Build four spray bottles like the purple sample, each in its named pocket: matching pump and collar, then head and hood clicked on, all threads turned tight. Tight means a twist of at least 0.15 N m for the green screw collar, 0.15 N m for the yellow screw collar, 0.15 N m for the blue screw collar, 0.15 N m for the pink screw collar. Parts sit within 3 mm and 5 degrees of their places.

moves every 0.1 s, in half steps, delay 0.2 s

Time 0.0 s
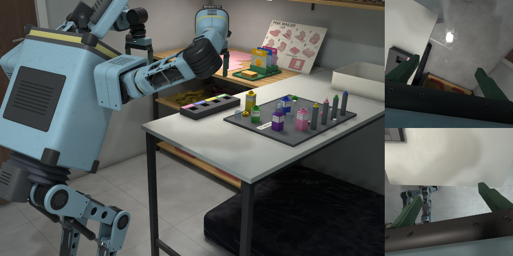C523 R519614642501600500584499445110e508580569 L442627713500600500416500554110e373583744

hold
R500494500 L500494500e504512504
R499478498e491470496 L500478500e515528508
R500462500502500499500e487448496 L499462498e521530507
R500454500e487440496 L497454499e521520503
R500458500e490442498 L500458500e519510497
R500468500e494454501 L501470502e516514496
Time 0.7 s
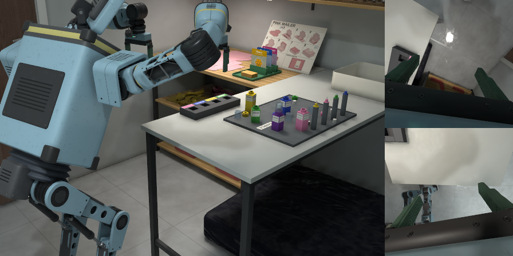C523 R519608642501600501584499445110e507574569 L442621713500600500416500554110e375587745

R501486502498500501500e496472502 Le516526496
hold
L500502500
hold
hold
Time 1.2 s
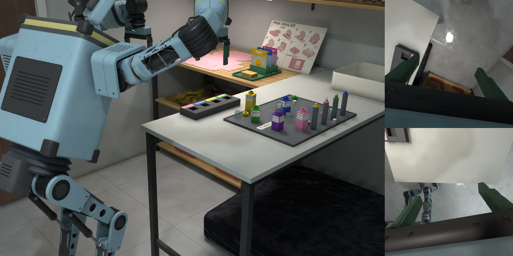C523 R519603643500600500584499446110e505564569 L442616713500600500416500554110e379592744

R486500494
R471500488
R455500482 L500500500
R442500478
R433500473
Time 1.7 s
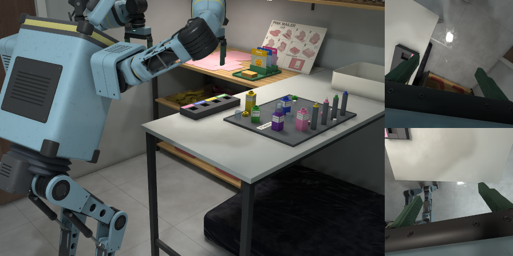C523 R515603641501600500584499446110e505565567 L442616713500600500416500554110e379592744

R430498472
R436498474
R444500479
R456502484
R470500490
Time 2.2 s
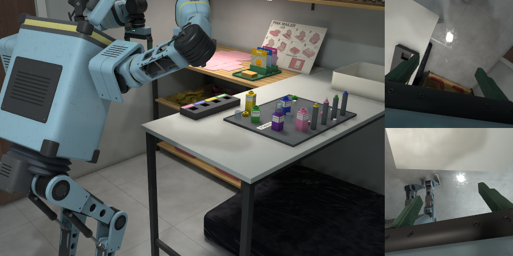C523 R497602634501600500584499446110e502569561 L442616713500600500416500554110e379592744

R486500494
hold
hold
hold
B500501499
B500502494
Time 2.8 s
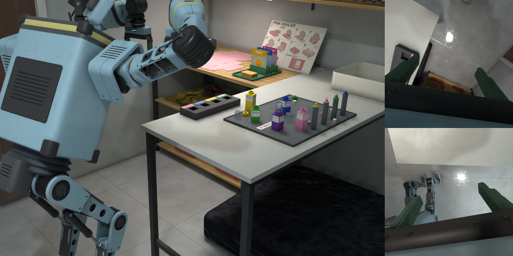C523 R492603632501600500584499446110e501569559 L442616713500600500416500554110e379592744

B501505488
B501508481
B502511475
B502513469
B502516464
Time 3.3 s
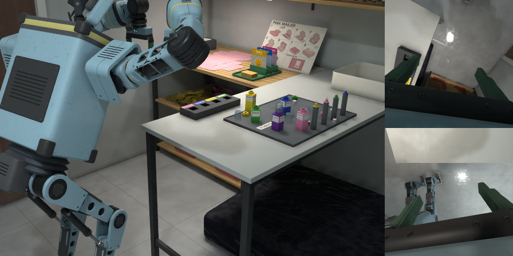C523 R490603629501600500581499442110e498569556 L444616712500600500418500558110e382592746

B503518458
B504520452
B504522447
B504525442
B505526438
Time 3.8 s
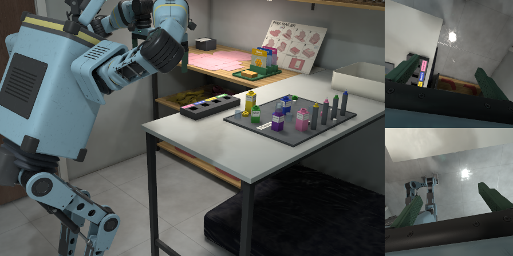C523 R482603618501600500571499430110e480569546 L449616708500600500428500570110e393592750

B505528434
B506530430
B506531427
B506532423
B507533421
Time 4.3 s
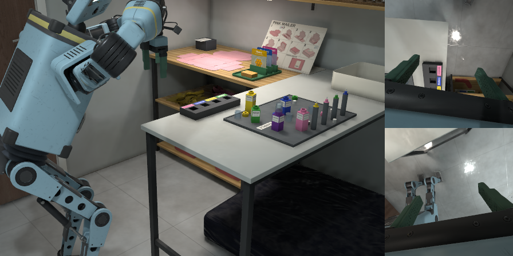C523 R467603604501600500552499414110e447569535 L457616699500600500448500585110e412592754

B507534419
B507534418
B507535417
B507536415
B507535417
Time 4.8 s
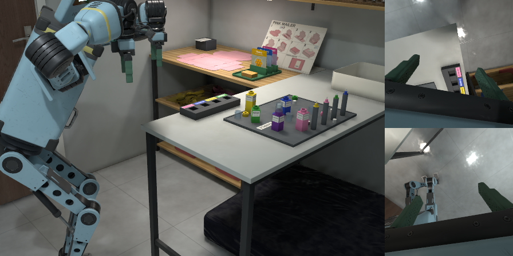C523 R444603593501600500523499403110e405569532 L464616686500600500477500597110e437592752

B508535417
B508535417
B507535417
B506534420
B506532423
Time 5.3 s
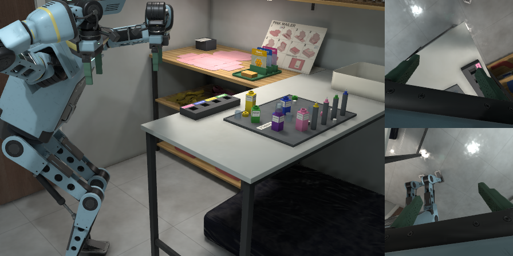C523 R418603589501600499491499400110e361569544 L466616671500600500509500600110e462592742

B506532424
B506530428
B506529431
B505527436
B505526440
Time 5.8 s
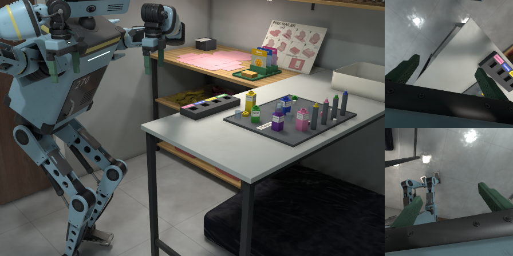C523 R394603593500600499463499407110e326569566 L463616658500600500537500593110e480592727

B504524444
B504521449
B503519454
B503517460
B502514466
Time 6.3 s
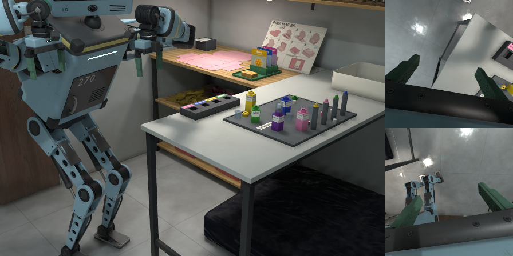C523 R377603600500600499444499417110e305569590 L459615649500600500556500583110e491592711

B502512472
B501509478
B501507484
B501504491
hold
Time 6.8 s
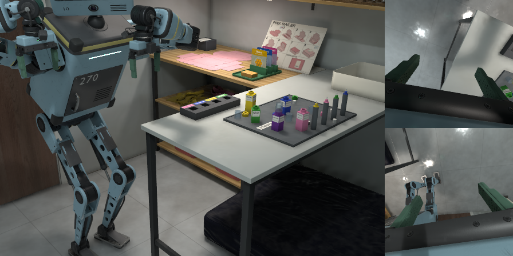C523 R370603605500600499435499424110e296569604 L457616644500600500565500576110e495592702

hold
hold
hold
hold
hold
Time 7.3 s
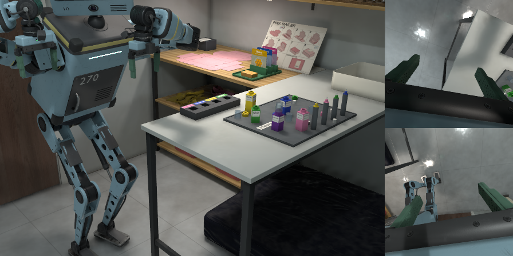C523 R369603605500600499434499425110e295569606 L456616644500600500565500576110e496592701

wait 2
L503500496498500501500
L507502487496496500500
L514502475491494500500
L521502462485492501500
L532502453478488500500e509498509
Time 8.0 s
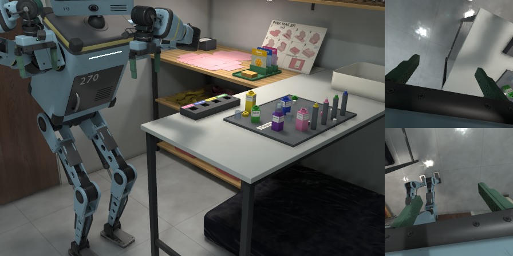C523 R369603606500600499434499425110e295569606 L457616642500600497564502577110e496592701

Re500506500 L543502443472486498500e511498512
Re499502498 L556498434469484496500e510502511
Re498498496 L571492424465484493500e511502512
L589490419462484490500e512506514
L605484420457482486500e514506520
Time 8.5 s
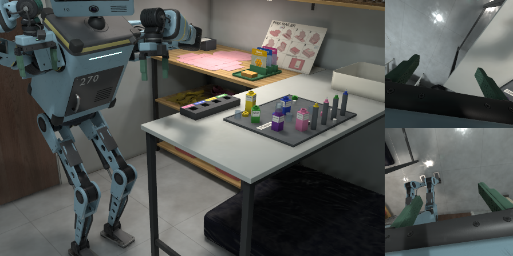C523 R369602606500600499434499425110e295570606 L469616626504597474555520581110e498592703

L621476424456482480500e515508521
L638464428454484471500e515506521
L653458439455486464500e517512525
L662440452454486458500e516504523
L665438468458488452500e517506525
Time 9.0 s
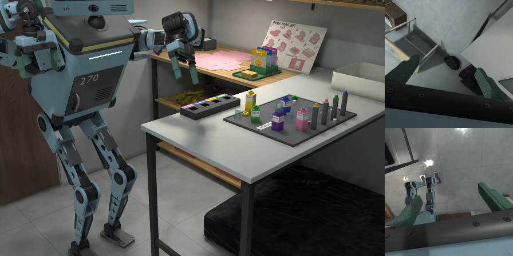C523 R369603606500600499434499425110e295570606 L501609606526577441549542576110e501594707

L665432486463492445500e518508527
L660428502471494438500e516508528
L649424517477494433500
L634432527486498431500
L621436535494500429500
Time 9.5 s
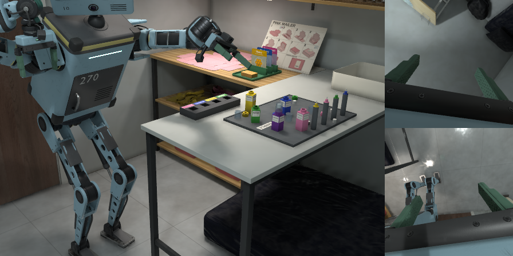C523 R369603605500600499434499425110e295569606 L545591601559532426564537567110e505595714

L604444542500502428500
L587456544509504428500
L571472543518504433500
L559488542524504436500e512502528
L549506540527506442500e513502525
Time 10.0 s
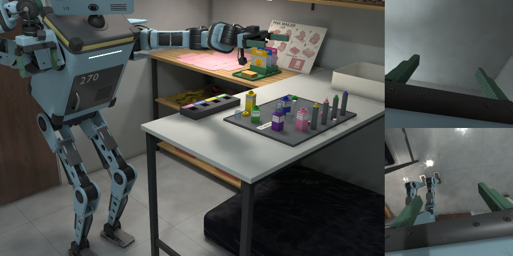C523 R369603606500600499434499425110e295569606 L573576611563490423576489564110e509597721

L545516540532508448500e510508524
L539526538535508453500
L534538537535506458500
L532548537537506463500e507504519
L530548537537506470500e505500518
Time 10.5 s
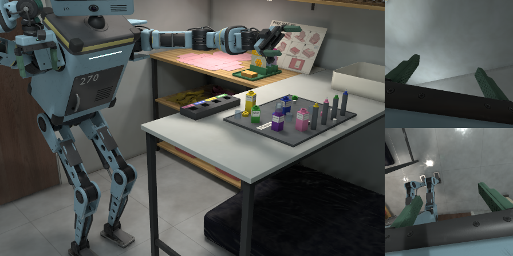C523 R369603606500600499434499425110e295570606 L586580621550485415561436547110e512599728

L527552536534506478500e505504513
L523546533530504480500
L519540529526504485500
L515534526521502489500
L513524521514502493500
